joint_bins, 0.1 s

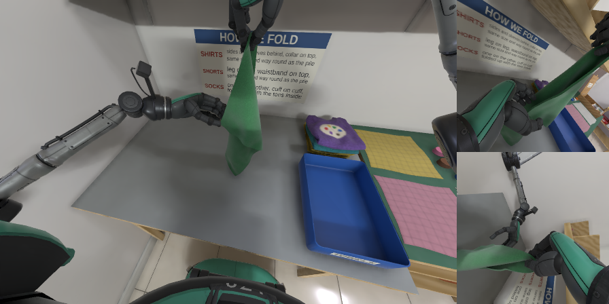R joints 90 22 -44 96 85 -84 -40, 493 31 450, 50 13 -86, -17 98 5, 0, tips 19 40 125, 23 54 127, 3 46 124, -13 47 122, -27 48 110. L joints 36 60 -32 113 110 -39 32, 481 93 273, -20 -91 -37, -98 21 0, 41, tips 15 -19 124, 21 -75 125, 4 -75 125, -12 -76 122, -28 -78 109. Torso joints 264. Base. Head 9 43. Camera 126 13 535, 65 11 -75, 15 -99 -2

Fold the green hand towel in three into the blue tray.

128 128 128 128 128 128 128 0 128 128 128 128 128 128 128 128 128 128 128 128 128 128 128 128 127 126 129 125 129 130 109 128 128 128 128 128 128 128 128 128 128 128 128 128 128 128 128 128 128 128 128 128
